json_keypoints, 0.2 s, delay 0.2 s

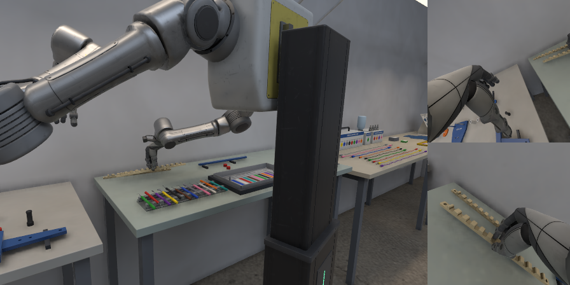R 676 -95 903, 1 0 -100, 96 -27 1, 7, tips 17 40 134, 25 63 135, 6 64 135, -11 63 131. L 501 337 1174, 0 0 -100, -100 0 0, 104, tips 9 10 133, 25 -112 135, 6 -113 135, -11 -113 131. Base. Camera -341 658 1261, 63 -75 -18, -77 -64 2
{"right": {"points": [675.4, -95.2, 1023.5, 662.9, -91.5, 903.4, 689.2, -99.0, 903.5], "thumb": [16.8, 40.1, 133.9], "index": [25.3, 63.4, 135.2], "middle": [6.1, 64.0, 135.1], "ring": [-11.5, 62.5, 131.1]}, "left": {"points": [500.9, 337.7, 1294.2, 438.8, 337.4, 1174.4, 562.5, 337.4, 1174.1], "thumb": [8.8, 9.9, 133.1], "index": [24.9, -112.5, 134.8], "middle": [6.5, -112.6, 135.3], "ring": [-11.4, -113.3, 131.3]}, "base": [0.0, 0.0, 0.000]}

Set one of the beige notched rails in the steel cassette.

{"right": {"points": [676.6, -95.2, 1038.9, 666.2, -92.6, 918.9, 685.4, -98.0, 918.8], "thumb": [17.9, 62.1, 124.8], "index": [23.3, 50.9, 130.6], "middle": [5.8, 56.3, 131.5], "ring": [-11.3, 59.1, 130.0]}, "left": {"points": [500.8, 337.6, 1294.1, 438.8, 337.5, 1174.2, 562.5, 337.4, 1174.1]}, "base": [-0.1, 0.0, 0.000]}
